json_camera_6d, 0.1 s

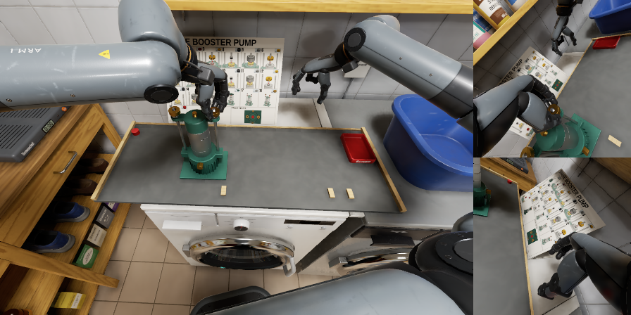R 228 -202 645, 1 62 78, -74 -53 42, 67, tips 16 5 124, 27 88 125, 6 89 125, -13 41 67. L -54 -114 482, 0 63 77, -50 67 -55, 19, tips 18 -29 123, 25 -64 125, 6 -64 124, -13 -41 58. Base. Head -12 52. Camera 545, 0 -62 -78
{"right": {"position": [0.228, -0.202, 0.645], "rotation": [-0.676, 0.579, -0.456, -0.737, -0.526, 0.425], "gripper": 0.067, "thumb": [0.016, 0.005, 0.124], "index": [0.027, 0.088, 0.125], "middle": [0.006, 0.089, 0.125], "ring": [-0.013, 0.041, 0.067]}, "left": {"position": [-0.054, -0.114, 0.482], "rotation": [0.864, 0.392, -0.316, -0.503, 0.667, -0.549], "gripper": 0.019, "thumb": [0.018, -0.029, 0.123], "index": [0.025, -0.064, 0.125], "middle": [0.006, -0.064, 0.124], "ring": [-0.013, -0.041, 0.058]}, "base": [0.000, 0.000, 0.000], "head": [-0.210, 0.900]}

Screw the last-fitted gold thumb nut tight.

{"right": {"position": [0.228, -0.202, 0.645], "rotation": [-0.676, 0.580, -0.455, -0.737, -0.525, 0.426], "gripper": 0.068, "thumb": [0.017, 0.004, 0.124], "index": [0.028, 0.089, 0.125], "middle": [0.006, 0.089, 0.125], "ring": [-0.013, 0.040, 0.066]}, "left": {"position": [-0.054, -0.115, 0.483], "rotation": [0.588, 0.627, -0.511, -0.809, 0.455, -0.372], "gripper": 0.004, "thumb": [0.018, -0.046, 0.118], "index": [0.024, -0.056, 0.122], "middle": [0.006, -0.056, 0.121], "ring": [-0.013, -0.042, 0.057]}, "base": [0.000, 0.000, 0.001], "head": [-0.211, 0.900]}
